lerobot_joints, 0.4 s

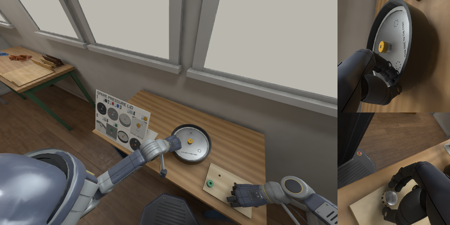R joints 97 76 -129 106 105 -61 -106, 221 -283 899, 0 0 -100, -26 97 0, 37, tips 15 22 124, 24 73 125, 6 74 125, -10 40 66, -22 39 59. L joints 86 21 -124 118 8 -63 -23, 392 64 944, 36 21 -91, -50 87 0, 0, tips 16 -40 124, 24 -54 125, 8 -52 125, -10 -43 56, -22 -42 51. Torso joints 697. Base. Camera 109 16 1557, 65 15 -74, 23 -97 0
{"right_j1.pos": 97.2, "right_j2.pos": 75.9, "right_j3.pos": -129.4, "right_j4.pos": 105.7, "right_j5.pos": 104.5, "right_j6.pos": -61.1, "right_j7.pos": -105.6, "right_grip.pos": 39, "right_thumb_x.pos": 15.1, "right_thumb_y.pos": 21.5, "right_thumb_z.pos": 123.9, "right_index_x.pos": 23.6, "right_index_y.pos": 73.4, "right_index_z.pos": 125.3, "right_middle_x.pos": 6.0, "right_middle_y.pos": 74.3, "right_middle_z.pos": 124.8, "right_ring_x.pos": -10.2, "right_ring_y.pos": 40.3, "right_ring_z.pos": 65.7, "right_little_x.pos": -21.7, "right_little_y.pos": 39.4, "right_little_z.pos": 59.3, "left_j1.pos": 86.4, "left_j2.pos": 21.2, "left_j3.pos": -123.8, "left_j4.pos": 118.0, "left_j5.pos": 8.0, "left_j6.pos": -62.7, "left_j7.pos": -23.1, "left_grip.pos": 0, "left_thumb_x.pos": 15.7, "left_thumb_y.pos": -40.3, "left_thumb_z.pos": 123.9, "left_index_x.pos": 23.6, "left_index_y.pos": -53.8, "left_index_z.pos": 125.1, "left_middle_x.pos": 7.9, "left_middle_y.pos": -52.3, "left_middle_z.pos": 125.4, "left_ring_x.pos": -10.2, "left_ring_y.pos": -42.8, "left_ring_z.pos": 55.9, "left_little_x.pos": -22.0, "left_little_y.pos": -41.7, "left_little_z.pos": 50.8, "t1.pos": 697.3, "forward.pos": 0.0, "left.pos": 0.0, "turn_left.pos": 0.0}

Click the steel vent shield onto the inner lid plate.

{"right_j1.pos": 97.2, "right_j2.pos": 75.6, "right_j3.pos": -129.5, "right_j4.pos": 105.4, "right_j5.pos": 104.5, "right_j6.pos": -61.2, "right_j7.pos": -105.8, "right_grip.pos": 42, "right_thumb_x.pos": 15.4, "right_thumb_y.pos": 18.2, "right_thumb_z.pos": 124.6, "right_index_x.pos": 24.1, "right_index_y.pos": 74.4, "right_index_z.pos": 125.4, "right_middle_x.pos": 6.0, "right_middle_y.pos": 74.3, "right_middle_z.pos": 125.8, "right_ring_x.pos": -10.2, "right_ring_y.pos": 40.3, "right_ring_z.pos": 66.7, "right_little_x.pos": -20.7, "right_little_y.pos": 39.4, "right_little_z.pos": 59.3, "left_j1.pos": 86.5, "left_j2.pos": 21.3, "left_j3.pos": -123.9, "left_j4.pos": 118.0, "left_j5.pos": 8.0, "left_j6.pos": -62.6, "left_j7.pos": -23.0, "left_grip.pos": 0, "left_thumb_x.pos": 17.8, "left_thumb_y.pos": -67.7, "left_thumb_z.pos": 110.7, "left_index_x.pos": 20.5, "left_index_y.pos": -40.2, "left_index_z.pos": 119.1, "left_middle_x.pos": 4.6, "left_middle_y.pos": -37.6, "left_middle_z.pos": 117.3, "left_ring_x.pos": -10.6, "left_ring_y.pos": -42.3, "left_ring_z.pos": 55.7, "left_little_x.pos": -21.3, "left_little_y.pos": -40.9, "left_little_z.pos": 51.2, "t1.pos": 697.2, "forward.pos": 0.1, "left.pos": 0.1, "turn_left.pos": 0.0}
